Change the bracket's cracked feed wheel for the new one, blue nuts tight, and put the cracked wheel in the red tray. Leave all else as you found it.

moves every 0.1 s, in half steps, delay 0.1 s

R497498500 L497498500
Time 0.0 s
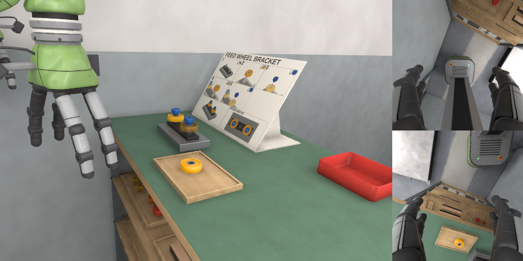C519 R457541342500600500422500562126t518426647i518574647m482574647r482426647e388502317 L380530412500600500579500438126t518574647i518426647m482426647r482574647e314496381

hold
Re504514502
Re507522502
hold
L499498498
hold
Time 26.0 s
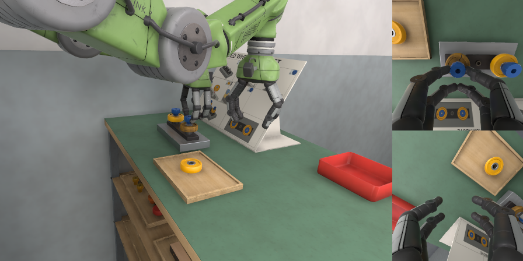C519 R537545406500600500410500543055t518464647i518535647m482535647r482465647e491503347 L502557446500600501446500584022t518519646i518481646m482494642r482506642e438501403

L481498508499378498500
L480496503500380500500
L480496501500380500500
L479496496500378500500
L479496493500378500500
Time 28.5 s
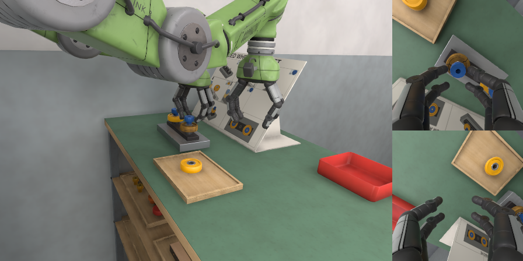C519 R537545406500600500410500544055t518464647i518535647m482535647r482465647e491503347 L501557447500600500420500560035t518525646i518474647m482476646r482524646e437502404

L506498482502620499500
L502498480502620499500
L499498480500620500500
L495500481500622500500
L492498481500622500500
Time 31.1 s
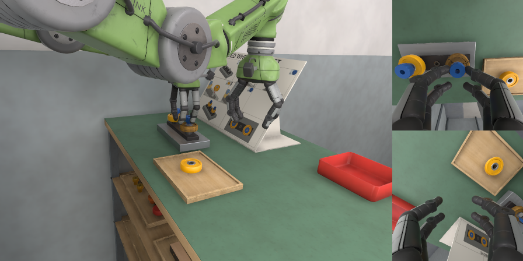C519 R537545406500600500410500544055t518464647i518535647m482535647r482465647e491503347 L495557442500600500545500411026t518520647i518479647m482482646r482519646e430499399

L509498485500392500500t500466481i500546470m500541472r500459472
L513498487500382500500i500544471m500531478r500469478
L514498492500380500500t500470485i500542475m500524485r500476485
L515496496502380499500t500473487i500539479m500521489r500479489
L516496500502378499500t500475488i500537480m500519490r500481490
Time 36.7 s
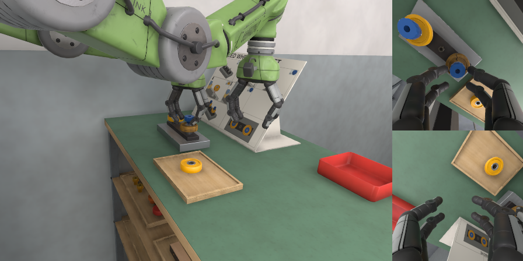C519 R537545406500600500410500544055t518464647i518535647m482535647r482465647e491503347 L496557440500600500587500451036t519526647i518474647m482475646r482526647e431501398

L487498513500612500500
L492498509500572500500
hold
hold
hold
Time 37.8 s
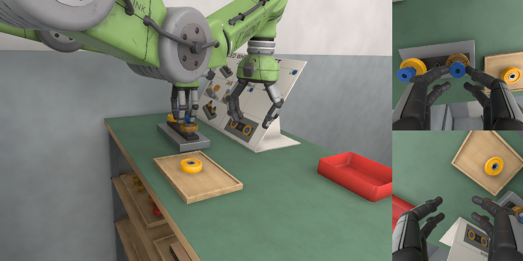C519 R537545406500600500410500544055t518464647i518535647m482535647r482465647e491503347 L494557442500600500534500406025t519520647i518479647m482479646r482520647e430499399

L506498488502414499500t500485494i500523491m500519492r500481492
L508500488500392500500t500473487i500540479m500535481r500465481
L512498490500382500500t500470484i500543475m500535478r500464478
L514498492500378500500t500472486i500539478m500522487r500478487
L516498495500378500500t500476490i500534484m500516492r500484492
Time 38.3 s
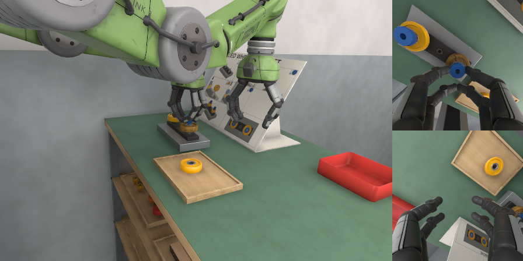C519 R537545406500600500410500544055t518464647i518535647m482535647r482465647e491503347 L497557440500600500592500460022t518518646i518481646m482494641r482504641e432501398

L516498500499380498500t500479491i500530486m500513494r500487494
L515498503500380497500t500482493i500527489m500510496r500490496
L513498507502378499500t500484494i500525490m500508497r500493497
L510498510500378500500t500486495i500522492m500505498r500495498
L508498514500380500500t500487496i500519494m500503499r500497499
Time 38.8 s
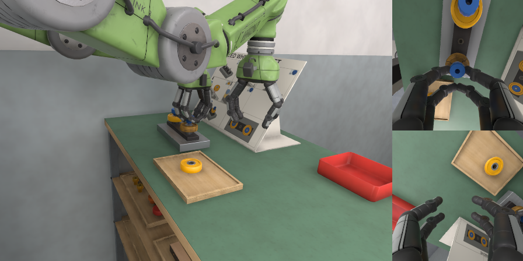C519 R537545406500600500410500543055t518464647i518535647m482535647r482465647e491503347 L501557441500600500576500565022t519519647i518480647m482493642r482505642e436501400

L504498515500380500500t500488496i500517495m500501500r500499500
L500498516500380500500t500490496i500515495m500499500r500501500
L497498515500378497500t500492497i500512496m500497501r500503501
L493498516502378499500t500493498i500509497m500495502r500505502
L488498514500380500500
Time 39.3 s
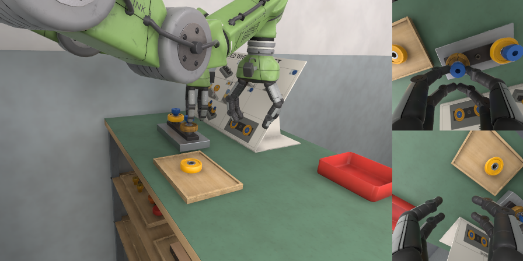C519 R537545406500600500410500544055t518464647i518535647m482535647r482465647e491503347 L503557445500600500475500597023t519520647i518481647m482491643r482507643e438501403

L486498514500378500500t500490497i500512496m500501500r500500499
L483500511500378500500r500498499
L481498505502380499500
L480498501502380499500
L479500499499378498500
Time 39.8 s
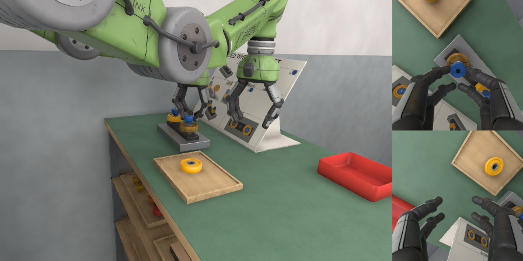C519 R537545406500600500410500544055t518464647i518535647m482535647r482465647e491503347 L499556448500600500402500520024t519520647i518481647m482490644r482508643e436503404

L479498493499378498500i500511497m500499500r500501501
L481498489500380500500t500491497i500510497m500498500
L484500487500380500500r500502500
L487500484500386500500t500492497i500509497m500498500r500502500
L491498489500428500500
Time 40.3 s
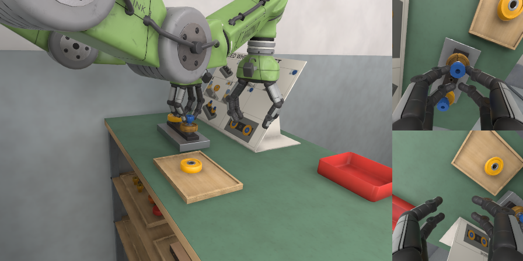C519 R537545406500600500410500544055t518464647i518535647m482535647r482465647e491503347 L495556447500600500439500421024t518520647i518480647m482489644r482509644e433508402

L496500495500474500500t500490497i500513496m500502500r500498500
Lt500488496i500518494m500506498r500493498
L497498500t500486495i500520493m500508497r500491497
Lt500489496i500515495m500504498r500496498
L497498500500504500500t500497499i500505499m500499500r500501500
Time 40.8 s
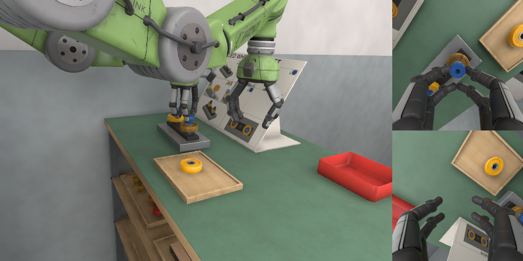C519 R537545406500600500410500544055t518464647i518535647m482535647r482465647e491503347 L494556445500600500467500406023t518519647i518480647m482492643r482506643e432509401

L498498501500510500500t500501500i500499500m500497501r500504501
L500500503500532500500t500501500i500498500m500496501r500505501
L501500507500558500500t500502500i500498500m500496501r500505501
L506498511500584500500t500502500i500497500m500496501r500504501
L509498511500602500500t500505500i500495500m500491501r500509501
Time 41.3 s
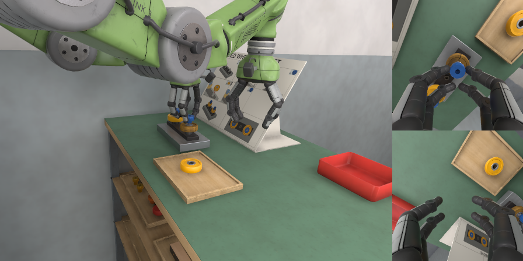C519 R537545406500600500410500544055t518464647i518535647m482535647r482465647e491503347 L495557446500600500445500416027t518521647i518478647m482489644r482510644e433508402

L512498508500610500500i500496500m500489502r500511502
L514498504500610500500t500502499i500498499m500490502r500511502
L514498502502612499500
L514496499502612499500m500496501r500504501
L515496493500612500500
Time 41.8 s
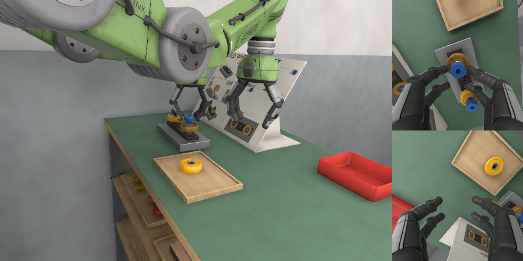C519 R537545406500600500410500544055t518464647i518535647m482535647r482465647e491503347 L499557449500600500400500500035t518526646i518474647m482477646r482523646e436504404

L512498490500612500500r500502500
L510500487500612500500
L509498485500612500500r500501500
L505498483500612500500
L502498483500610500500
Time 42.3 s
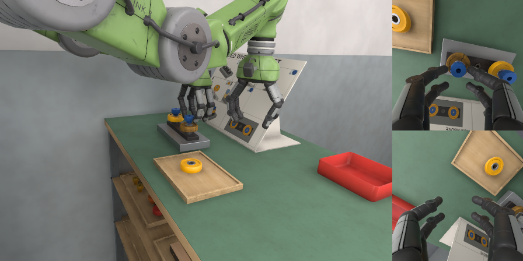C519 R537545406500600500410500544055t518464647i518535647m482535647r482465647e491503347 L503557446500600500449500586036t518526646i518474646m482475646r482525646e438501403

L498498481500610500500
L495498481500612500500
L491498482500612500500
L487500484500612500500
L484500487500612500500
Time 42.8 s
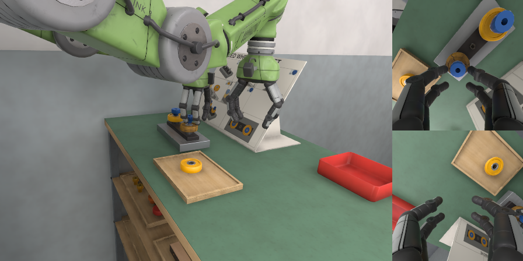C519 R537545406500600500410500544055t518464647i518535647m482535647r482465647e491503347 L503556442500600500547500588036t518526646i518474646m482475646r482525646e437501401

L483498488500612500500
L481498492500612500500
L481498495500612500500
L479498499500612500500
L481498502500604500500
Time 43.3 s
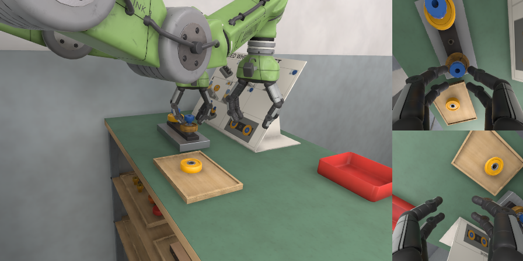C519 R537545406500600500410500544055t518464647i518535647m482535647r482465647e491503347 L499556439500600500600500504036t518526646i518474646m482475646r482525646e433502398

L487500503500566500500
hold
hold
L499496498500500500500
hold
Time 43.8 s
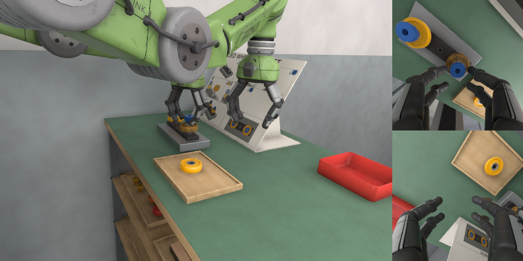C519 R537545406500600500410500544055t518464647i518535647m482535647r482465647e491503347 L496557440500600500590500456036t518526646i518474646m482475646r482525646e431501398

hold
L496500498500498500500t500498500i500502500m500502500r500498500
Lt500492500i500508500m500504500r500495500
L499498498500496500500t500491500i500510500m500504500
L500498500500488500500t500496500i500505500m500504500r500495500
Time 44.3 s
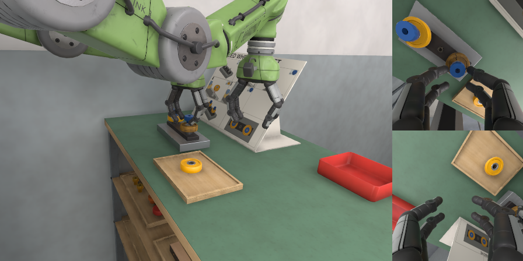C519 R537545406500600500410500544055t518464647i518535647m482535647r482465647e491503347 L496557440500600500590500456030t518523646i518476646m482476646r482524646e431501398

L503498497500466500500t500501500i500499500m500504500r500495500
L507498497500442500500m500504500
L510500497500418500500t500498500i500504499m500501500r500499500
L513498500500400500500t500482493i500527489m500521490r500479490
L512498503502390499500t500468483i500546473m500540475r500460475
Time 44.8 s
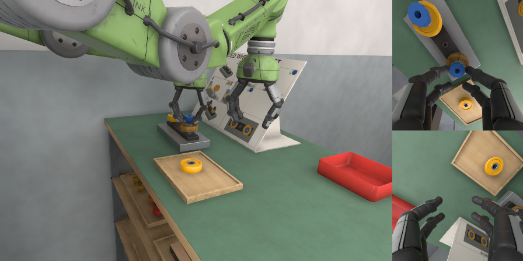C519 R537545406500600500410500544055t518464647i518535647m482535647r482465647e491503347 L498556439500600500600500495028t518521647i518477647m482482646r482518646e433501398

L514498504502388499500t500462476i500552462m500544467r500456466
L512496508502388499500t500465479i500548467m500530478r500470478
L509496511499390498500t500467482i500546471m500528482r500472481
L506496513499388498500t500469484i500543474m500526484r500474484
L503496513500388500500t501471485i500542476m500524486r500476485
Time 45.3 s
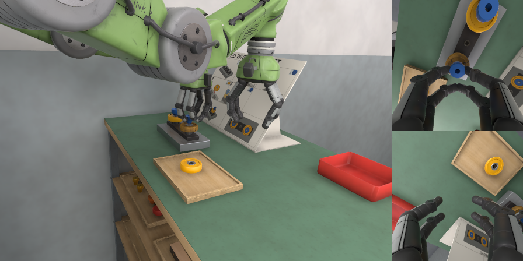C519 R537545406500600500410500544055t518464647i518535647m482535647r482465647e491503347 L502557442500600500556500583021t518518646i518481646m482495640r482504640e437501400

L500496516502390499500t501472486i500540477m500523486r500477486
L497496515502390499500t501473487i500539479m500522488r500478487
L493494513500388500500t500474488i500538480m500520488r500479488
L490494513500388500500i500537481m500520489r500480489
L486494511500388500500t500475488i500535481m500518489r500481489
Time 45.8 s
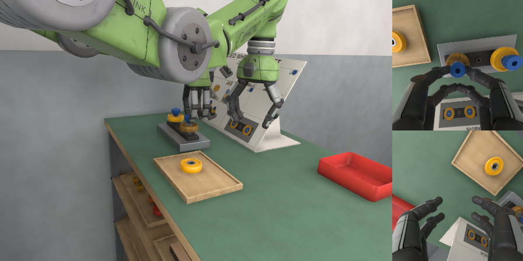C519 R537545406500600500410500544055t518464647i518535647m482535647r482465647e491503347 L503557446500600500458500591021t519519646i518481646m482495641r482505641e438501403

L483492508500388500500t500476489i500533483m500517491r500483490
L482492507500388500500t500477490i500532484m500515492r500484491
L481492502500388500500t500478490i500531485r500485492
L480492498500390500500i500530486m500514493
L481492495500390500500t500478491i500529486r500486493
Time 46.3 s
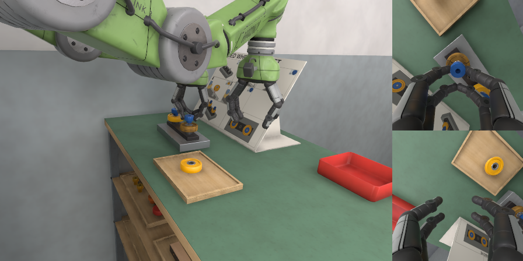C519 R537545406500600500410500544055t518464647i518535647m482535647r482465647e491503347 L499556449500600500401500511022t518519646i518481646m482495641r482505642e436504404

L481494492499388498500t500479491m500513493r500487493
L483494488499388498500i500529487m500512494
L486494486500388500500t501480492i500527488m500511494r500488494
L489492486500396500500t501481492m500511495r500489495
L491492489497434500500i500526489m500510495r500490495
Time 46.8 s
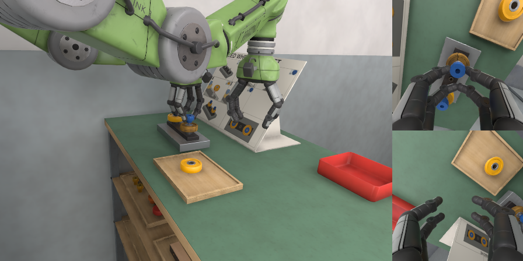C519 R537545406500600500410500544055t518464647i518535647m482535647r482465647e491503347 L495556447500600501439501420022t518519646i518481647m482494642r482505642e433508402

L493488495498476501500t500482493
L497476500500496500500i500525489m500509495r500491495
L497470500t500483493m500509496
L497478500i500524490m500508496r500491496
hold
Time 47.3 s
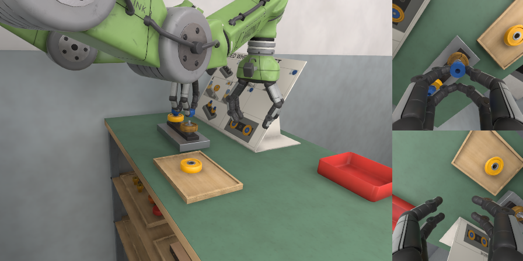C519 R537545406500600500410500544055t518464647i518535647m482535647r482465647e491503347 L494551445500600500465501406022t519519647i518481647m482494642r482505642e433507402

hold
hold
R481502515 L473498508500498500500
R462504533 L447496520500494500500
R443506554 L421494530500492500500
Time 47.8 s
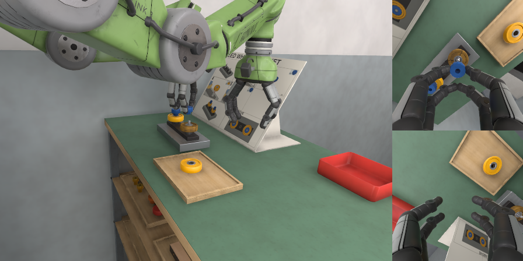C519 R535545408500600500410500544055t518464647i518535647m482535647r482465647e491503347 L491550447500600500467500406022t519519647i518481647m482494642r482506642e432508402

R430508566 L406492540500490500500
R424510571 L396492543498488501500
R424512571 L394492544498486501500
R424512571 L396492543498486501500
R424510571 L397492544500488503500
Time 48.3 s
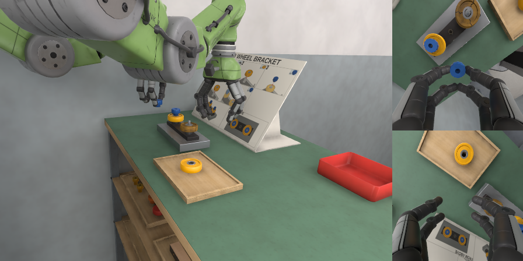C519 R517548426501600499410501544055t518464647i518535647m482535647r482465647e488505356 L466548458501600500477500403022t519519646i518481647m482494642r482506642e418512403

R425510570 L396492543501488502500
R432510565 L396492543501488502500
R446506551 L399492540500488503500
R465504533 L406492540500488503500
R483502514 L427492530500490500500
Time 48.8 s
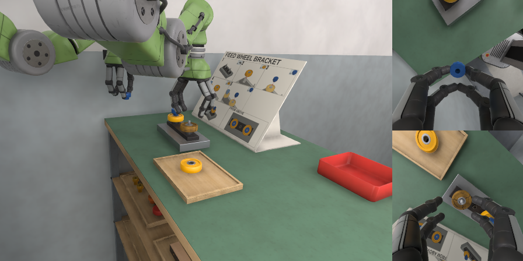C519 R499551443501600499410501544055t518464647i518535647m482535647r482465647e484505368 L439546469501600500488500401022t519519646i518481647m482494642r482506642e406512405

R494500502 L449494520500494500500
L475496507
R502498496
hold
hold
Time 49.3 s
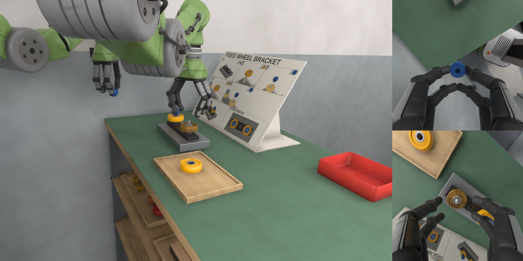C519 R498551444500600500410500544055t518464647i518535647m482535647r482465647e483505370 L429546473501600500491500400022t519519647i518481647m482494642r482506642e401511406

hold
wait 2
R499498496 L502498496
hold
hold
R500498497
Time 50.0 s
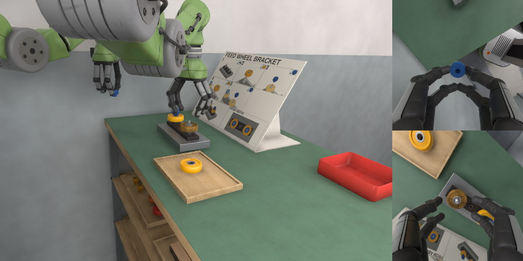C519 R498551444500600500410500544055t518464647i518535647m482535647r482465647e483505369 L430546473500600500491500400022t519519646i518481647m482494642r482506642e402511406

hold
R500508497
R500524497
R500536497
R500542497
R500538497
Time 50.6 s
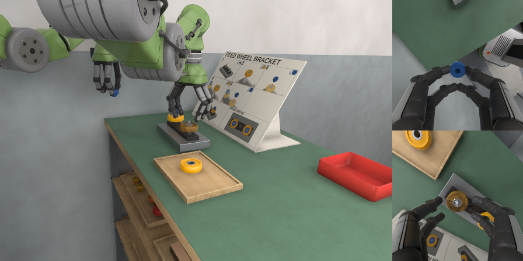C519 R498556444500600500410500544055t518464647i518535647m482535647r482465647e483507369 L430546473501600500491500400022t519519647i518481647m482494642r482506642e402511406

R500528497
R500516497
Li501524490
Li501524490
Li501524490
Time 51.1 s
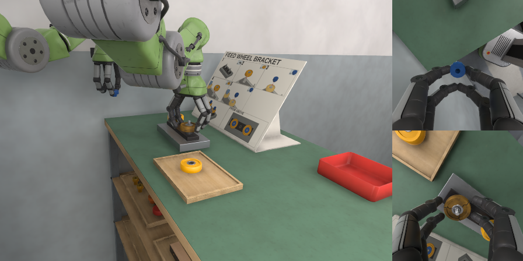C519 R498563444500600500410500543055t518464647i518535647m482535647r482465647e483510368 L430546473501600500491500400022t519519646i518481647m482494642r482506642e402511406

Li501524490
Li501524490
Li501524490
Rt500505500i500495500m500495500r500505500 Li501524490
R500500497500502500500 Li502524490
Rt500505500i500495500m500495500r500505500 Li502524490
R500500497t500506500i500495500m500495500r500505500 Li502524490
R499500498t500502500i500498500m500498500r500502500 Li502524490
Rt500511497i500484496m500484496r500516496 Li502524490
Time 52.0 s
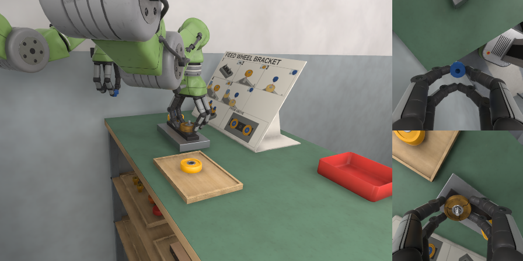C519 R498563444500600500410500544042t518472647i518529647m482529647r482471647e483510368 L430546473501600500491500400022t519519646i518481647m482494642r482506642e402511406

Rt500520492i500471489m500470489r500530489 Li502524490
Rt500523491i500469487m500468487r500533487 Li502524490
R500490497t500519493i500474490m500472489r500529489 Li502524490
R500474497t499512497i500483495m500481494r500519494 Li502524490
R506454495500502500500t499510497i500485496m500484495r500516495 Li502524490
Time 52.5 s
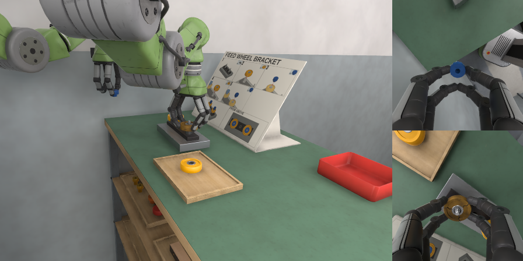C519 R498562444500600500410500544034t519475645i518525645m482526646r482474646e483510368 L430546473500600500491500400022t519519647i518481647m482494642r482506642e402511406

R515436490t499509497i500486496 Li502524490
R538442480500506500500t499510497i500485496r500517495 Li502524490
R572472465500510500500t500512496i500482494m500481494r500519494 Li502524490
R595500452500512500500t500514496i500479493m500478493r500522493 Li502524490
R602508451500514500500t500515495i500478492m500476492r500523492 Li502524490
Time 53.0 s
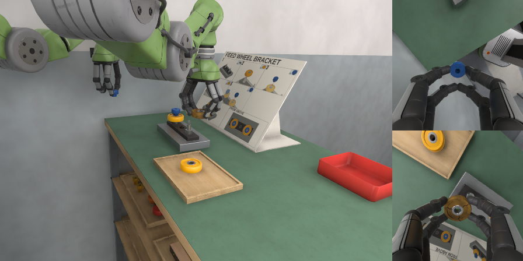C519 R509551439500600500413500549035t519474646i518525646m482527646r482473646e486506367 L430546473501600500491500400022t519519646i518481647m482494642r482506642e402511406

R600510453500514500500m500477492 Li502524490
R599510451499512498500t499514496i500479494m500478493 Li502524490
R599508451499512498500i500480494m500479493r500522493 Li502524490
R598508452500514500500 Li502524490
R599508451500514500500t499513496i500481494m500480494r500520494 Li502524490
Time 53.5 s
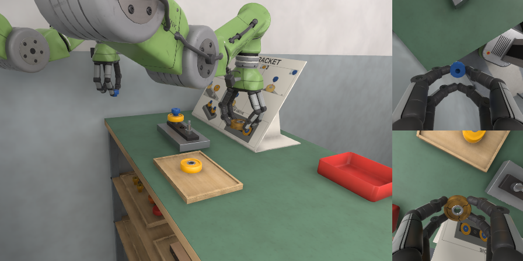C519 R537554426500600500419499559035t519475646i518525646m482526646r482473646e496507362 L430546473501600500491500400022t519519646i518481647m482494642r482506642e402511406

R598510450499514498500t499512496i500483494m500481494r500519494 Li502524490
R598508452500512497500t499511497i500484495m500482495 Li502524490
R598508452500512497500r501518495 Li502524490
R598508452499514498500 Li502524490
R598508452499514498500 Li502524490
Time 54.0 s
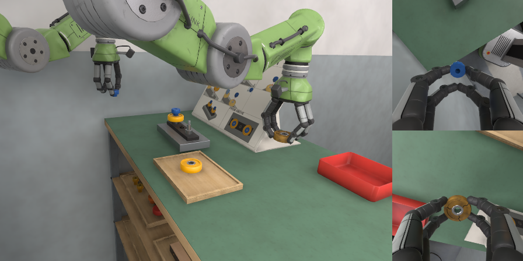C519 R564557414499600500427499569035t519474646i518525646m482526646r482473646e508506360 L430546473501600500491500400022t519519646i518481647m482494642r482506642e402511406

R598508452500514497500m501483495 Li502524490
R598508452500514497500t500510497i501485496r501517495 Li502524490
R595506452500512497500 Li503524490
R592506455502512499500 Lt499483493i503524490
R578504460502510499500 Li503524490
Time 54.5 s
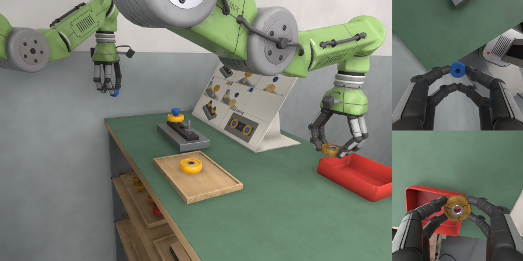C519 R590560401499600500436500577036t519474646i518525646m482526646r482473646e524500359 L430546473500600500491500400022t519519647i518481647m482494642r482506642e402511406

R557502472500508497500 Li503524490
R533500484500506497500 Li503524490
Li503524490
Lt501483493i502524490
Li502524490
